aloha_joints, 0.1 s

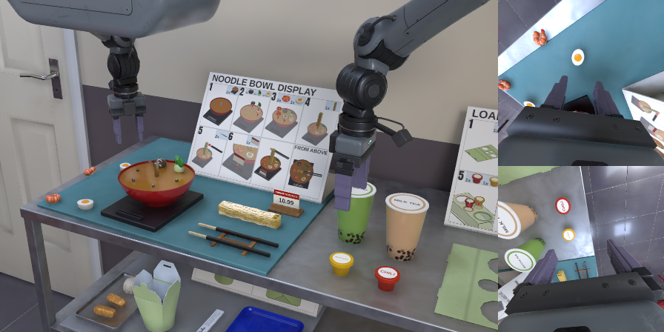R joints 86 63 -132 127 -52 -27 51, 268 -304 1079, 0 0 -100, -100 -7 0, 94. L joints 53 54 -88 73 -57 -12 -21, 446 422 983, 0 0 -100, 81 -59 0, 50. Torso joints 716. Base. Camera -658 -633 1556, 78 47 -40, 52 -86 1
[0.933, 0.940, -1.535, 1.275, -0.994, -0.203, -0.365, 0.53, 1.501, 1.102, -2.299, 2.218, -0.908, -0.468, 0.895, 1.00, 0.716, 0.000, 0.000, 0.000]

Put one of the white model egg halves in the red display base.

[0.922, 0.869, -1.601, 1.069, -0.908, -0.106, -0.481, 0.53, 1.500, 1.102, -2.300, 2.216, -0.907, -0.469, 0.893, 1.00, 0.717, 0.000, 0.000, 0.000]
